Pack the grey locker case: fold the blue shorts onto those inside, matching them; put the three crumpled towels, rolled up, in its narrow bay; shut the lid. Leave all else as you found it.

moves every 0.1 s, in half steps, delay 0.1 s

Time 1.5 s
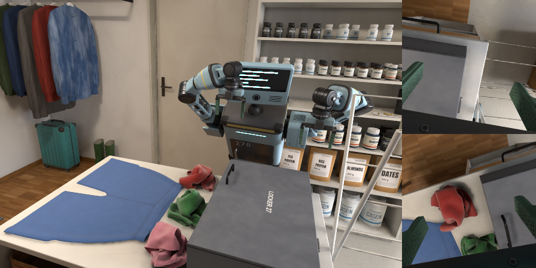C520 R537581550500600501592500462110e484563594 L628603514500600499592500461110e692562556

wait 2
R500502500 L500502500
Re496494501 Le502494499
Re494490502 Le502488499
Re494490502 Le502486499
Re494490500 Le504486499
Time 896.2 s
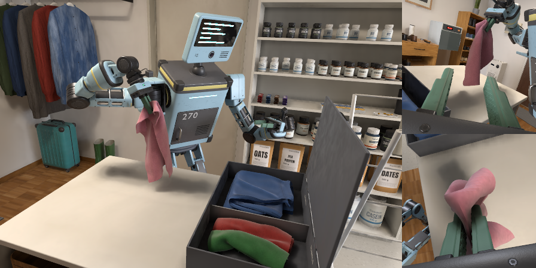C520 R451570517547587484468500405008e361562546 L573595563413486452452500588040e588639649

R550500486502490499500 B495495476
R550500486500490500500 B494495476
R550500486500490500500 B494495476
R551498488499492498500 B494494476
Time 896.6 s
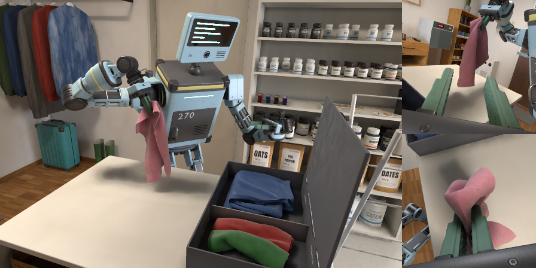C520 R451570517547587484468500405008e359562541 L565595558410486459458500591040e586639643

R552498485499490498500 B495494476
R552500485500490500500 B495495475
R552500485500490500500e545498445 B494495475
R553500487499490498500 B494495475
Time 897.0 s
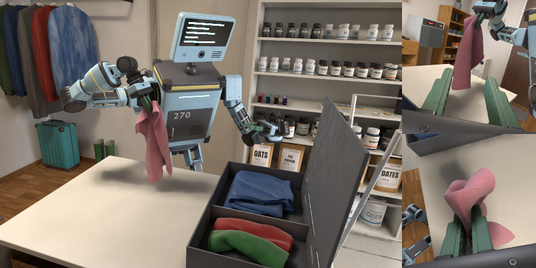C520 R451571517547587484468500405008e359564536 L557595553407486466465500594040e584639636

R551498488499490498500 B494494475
R550500486500490500500 B494494475
R553500483500490500500 B495494475
R554500484499490498500 B495495474
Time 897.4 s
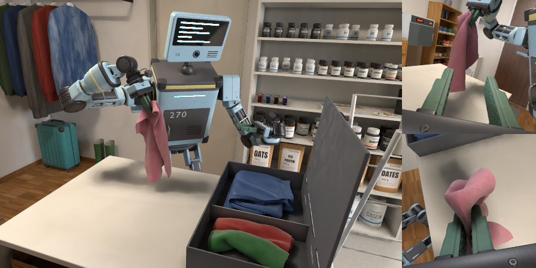C520 R450570517547587484468500405008e359564535 L548595549405486473473500596040e582639629

R552498485499490498500 B494495475
R553498487500490500500 B494495475
R553500487500490500500 B494494475
R552500485500490500500 B494494475
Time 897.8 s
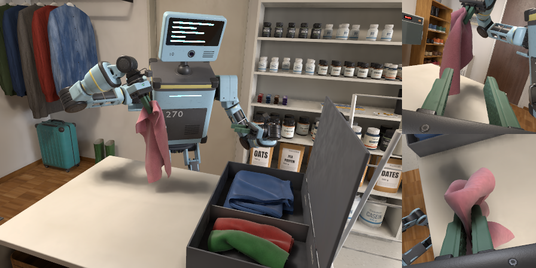C520 R451570517547587484468500405008e359564536 L539595545403486480480500598040e579639622

R552500485499490498500 B494494475
R552500485499490498500 B495495475
R550500486500490500500 B495495475
R552498485500490500500 B494495475
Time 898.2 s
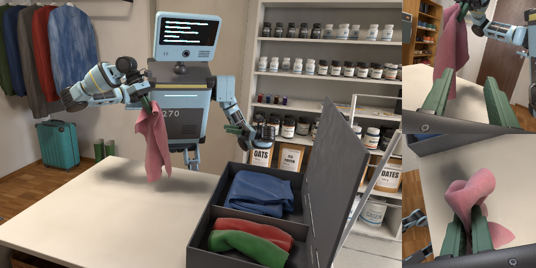C520 R450570517548586484468500405008e359564538 L529595542402486488488500599040e575639616

R552500485500490500500 B494495476
R551498488499490498500 B495495476
R550498486499490498500 B495494476
R548500484500492500500 B495494477
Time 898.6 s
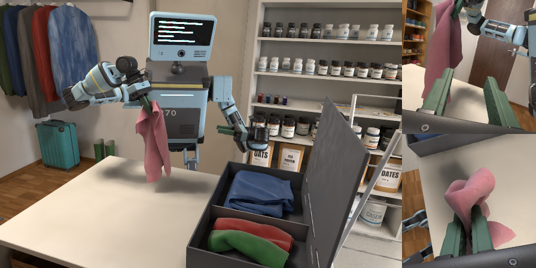C520 R451570517548586484468500405008e360564541 L520595540401486495495500600040e571639610

R546500487500492500500 B495495477
R547498489499490498500 B495495477
R548500486500490500500 B494495477
R546500487500492500500 B495495478
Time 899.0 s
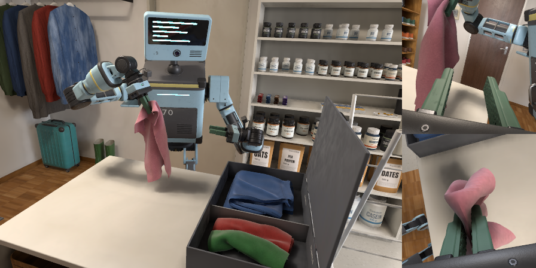C520 R450570517548586484468500405008e360563546 L511595538401486502502500600040e567639605

R546500487500492500500 B495495478
R544500488499492498500 B495496478
R544500488499492498500 B495496479
R544498488500492500500 B495495479
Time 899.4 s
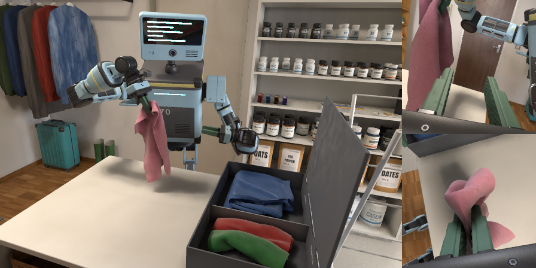C520 R450570517548586484467500405008e361562550 L502595537401486509509500600040e562639600

R541498489500492500500 B496495480
R538500488500492500500 B496496480
R540500487500492500500 B496496481
R541500489500492500500 B496496482
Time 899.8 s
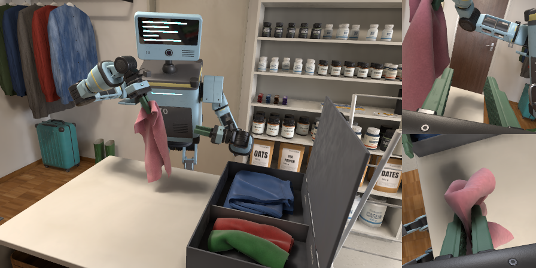C520 R450570517547587484467500405008e362561555 L494595537402486515515500599040e558639596

R537500490499492498500 B496496482
R535500491499494498500 B496496482
R535500491500494500500 B496496483
R534498489500494500500 B496496484
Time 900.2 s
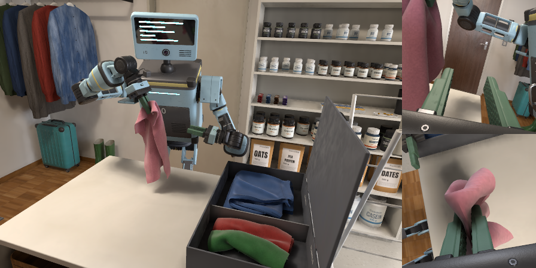C520 R450570517548586484467500406008e364560559 L487595537403486520521500598040e554639592

R534500489500494500500 B496497484
R531500492500494500500 B496497485
R529498493500494500500 B497497486
R529498491500494500500 B497497486
